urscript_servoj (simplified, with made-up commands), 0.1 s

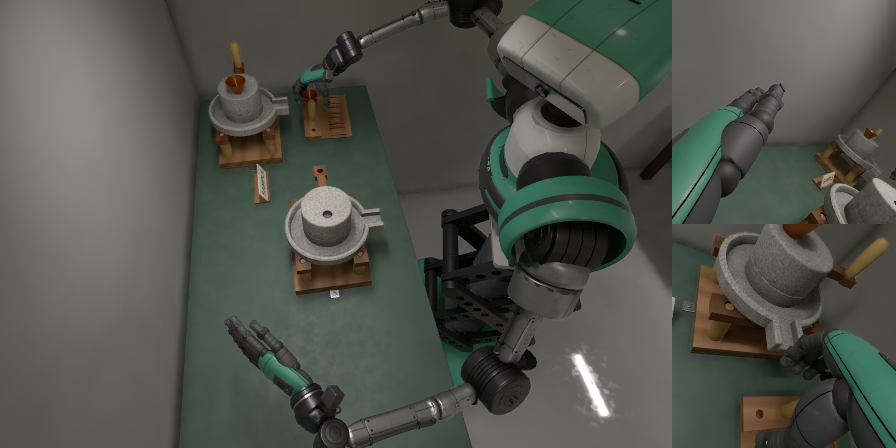R joints 105 69 -110 100 61 -52 58, 573 -347 169, 2 4 -100, 97 -23 1, 70, tips 15 4 124, 21 89 125, 4 90 125, -13 90 121, -28 92 108. L joints 11 33 26 85 110 -76 -1, 491 355 231, 8 -97 -23, -98 -4 -19, 30, tips 55 -104 74, 27 -144 96, 4 -153 102, -18 -145 98, -40 -123 85. Torso joints 260. Base. Camera 354 615 976, 8 -55 -83, -99 -15 0
right: servoj([1.8372, 1.1995, -1.9201, 1.7468, 1.0618, -0.9094, 1.0126])
right: rq_move(69)
right: set_thumb([0.015, 0.004, 0.124])
right: set_index([0.021, 0.089, 0.125])
right: set_middle([0.004, 0.090, 0.125])
right: set_ring([-0.013, 0.090, 0.121])
right: set_little([-0.028, 0.092, 0.108])
left: servoj([0.1981, 0.5811, 0.4574, 1.4834, 1.9191, -1.3256, -0.0172])
left: rq_move(175)
left: set_thumb([0.055, -0.104, 0.074])
left: set_index([0.027, -0.144, 0.096])
left: set_middle([0.004, -0.153, 0.102])
left: set_ring([-0.018, -0.145, 0.098])
left: set_little([-0.040, -0.123, 0.085])
set_torso([0.260])
set_base([0.000, 0.000, 0.0000])

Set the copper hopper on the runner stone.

right: servoj([1.7904, 1.1978, -1.9121, 1.6187, 1.0667, -0.8678, 0.9924])
right: set_little([-0.028, 0.092, 0.109])
left: servoj([0.1989, 0.5813, 0.4562, 1.4839, 1.9181, -1.3246, -0.0166])
left: set_middle([0.004, -0.153, 0.101])
left: set_ring([-0.018, -0.145, 0.097])
set_base([0.000, 0.000, -0.0002])
